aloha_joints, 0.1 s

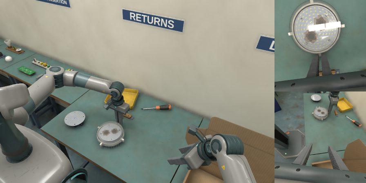R joints 114 90 -96 127 -58 75 -37, 418 -348 266, 15 56 -82, 97 -26 0, 60. L joints 85 26 -95 98 -96 83 -106, 599 84 36, 0 0 -100, -2 100 0, 9. Torso joints 665. Base. Camera -49 -470 968, 65 42 -63, 54 -84 -1
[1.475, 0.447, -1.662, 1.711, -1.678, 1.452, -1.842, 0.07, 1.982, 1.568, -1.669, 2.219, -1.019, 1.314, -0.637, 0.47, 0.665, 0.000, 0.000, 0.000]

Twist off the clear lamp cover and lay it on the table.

[1.466, 0.470, -1.661, 1.722, -1.685, 1.450, -1.741, 0.00, 1.982, 1.565, -1.669, 2.217, -1.019, 1.314, -0.636, 0.47, 0.664, 0.000, 0.000, 0.000]
